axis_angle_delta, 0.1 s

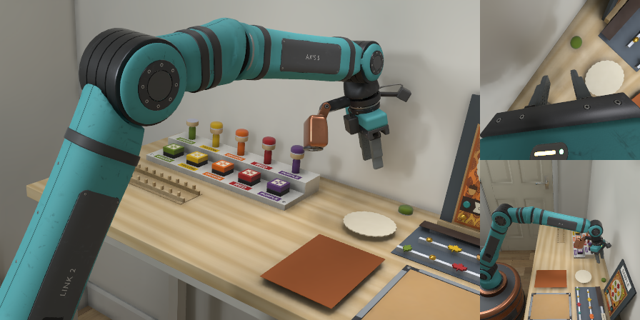R 915 -200 909, 22 -19 -96, -66 -75 0, 41. Base. Camera -275 -630 1380, 78 51 -37, 56 -83 5

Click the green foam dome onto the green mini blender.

position: 1.2 -6.4 -3.0; rotation: -0.53 -0.48 0.70 2.9
base: 0.0 0.0 0.0
